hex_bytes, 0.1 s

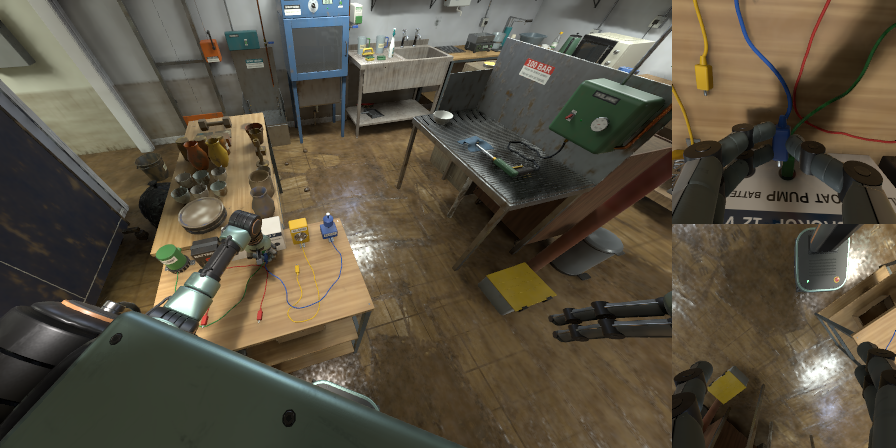R 392 335 69, 0 100 0, -95 0 31, 126, tips 0 -75 146, 12 74 147, -12 74 147. L -270 731 448, -3 99 13, -96 0 -28, 9, tips 0 10 143, 12 -16 146, -12 -16 146. Base. Camera 824, 0 77 64, 100 0 0

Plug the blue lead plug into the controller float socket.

8008008008008008000008008008008008008008008008007C78F08498007FF7ECFFF800800800800800800800800800800800800
